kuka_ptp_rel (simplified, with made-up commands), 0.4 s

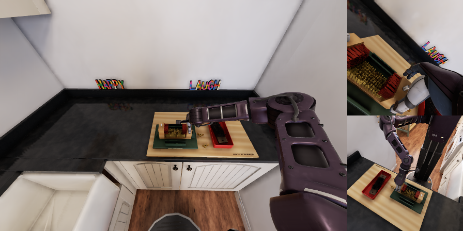R joints 95 36 -121 102 -135 57 -87, 558 -127 112, 0 0 -100, 100 -10 0, 69, tips 12 -3 105, 20 79 106, 6 79 105, -8 34 50, -18 33 45. Torso joints 804. Camera 134 -9 619, 71 -5 -70, -7 -100 0

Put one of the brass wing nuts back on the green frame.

PTP_REL {A1 4.70, A2 9.23, A3 -1.67, A4 9.37, A5 -0.41, A6 -0.41, A7 -3.51}
GRIP(68.6)
SET_index({index_x -0.3, index_y -1.9, index_z 0.1})
SET_middle({middle_x 0.0, middle_y -1.2, middle_z 0.2})
SET_ring({ring_x 0.1, ring_y -1.0, ring_z 2.7})
